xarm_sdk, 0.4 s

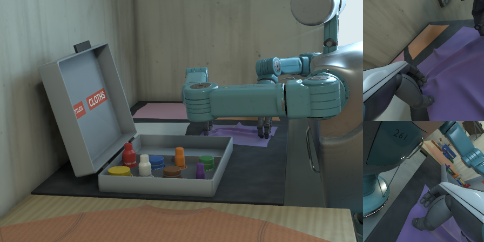R 371 -116 15, 0 0 -100, -9 100 0, 42, tips 15 17 124, 21 74 125, 4 74 125. L 567 -82 15, 0 1 -100, -26 96 1, 38, tips 15 -20 124, 21 -74 125, 4 -73 125. Base. Camera -146 1637 540, 41 -88 -25, -91 -42 -3
right.set_servo_cartesian([371.0, -116.2, 14.7, 179.9, -0.1, -175.0])
right.set_gripper_position(374)
right.move_thumb(15.4, 16.7, 124.0)
right.move_index(21.0, 74.3, 125.4)
right.move_middle(3.9, 73.7, 124.8)
left.set_servo_cartesian([566.6, -82.0, 15.2, 179.4, 0.2, -164.8])
left.set_gripper_position(339)
left.move_thumb(14.9, -20.1, 124.4)
left.move_index(20.8, -73.6, 125.2)
left.move_middle(4.3, -73.1, 125.0)
base.move(0.0, 0.0, 0.0)

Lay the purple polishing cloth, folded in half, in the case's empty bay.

right.set_servo_cartesian([371.0, -116.3, 12.7, 180.1, -0.3, -175.0])
right.set_gripper_position(152)
right.move_thumb(16.4, 34.2, 121.3)
right.move_index(21.1, 63.3, 123.4)
right.move_middle(3.9, 67.6, 123.7)
left.set_servo_cartesian([566.8, -81.9, 14.2, 179.3, 0.1, -164.8])
left.set_gripper_position(279)
left.move_thumb(14.9, -23.6, 124.4)
left.move_index(20.9, -71.6, 125.2)
left.move_middle(4.3, -72.1, 125.0)
base.move(0.0, 0.1, 0.0)
